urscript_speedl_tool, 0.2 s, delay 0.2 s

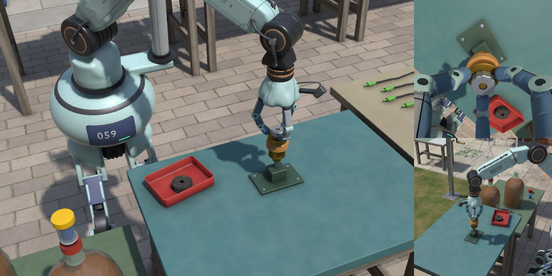R 132 713 974, 0 100 0, -67 0 -74, 35, tips 0 -26 146, 22 13 146, -22 12 146. Camera 871, -3 60 80, 100 5 0

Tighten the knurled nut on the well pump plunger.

speedl(in_tool([0.000, 0.000, 0.000, -0.01, 0.00, -2.20]), a=5)
rq_move(187)
set_thumb([0.000, 0.000, 0.000])
set_index([0.000, 0.000, 0.000])
set_middle([0.000, 0.000, 0.000])
